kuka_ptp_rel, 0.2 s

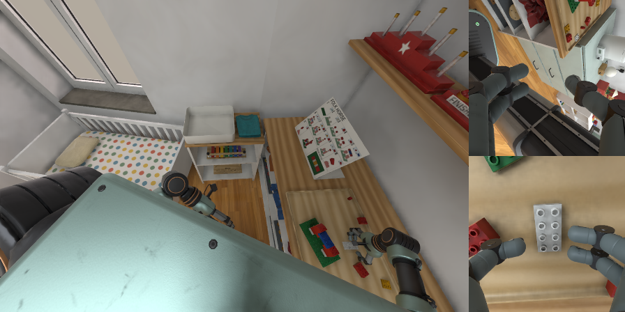R joints -4 31 73 33 -72 -33, 367 -467 35, 0 0 -100, 92 40 0, 41, tips 0 -30 130, 12 28 130, -12 28 130. L joints -38 15 139 59 -94 103, 192 93 272, -10 -72 -68, -3 -68 73, 39, tips 0 29 146, 12 -28 147, -12 -28 147. Torso joints 920. Base. Camera 115 26 868, 50 21 -84, 39 -92 0

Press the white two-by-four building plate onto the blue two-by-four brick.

R: PTP_REL {A1 1.38, A2 -1.31, A3 -3.43, A4 -0.98, A5 1.78, A6 -1.46}
R: GRIP(41.0)
L: GRIP(39.2)
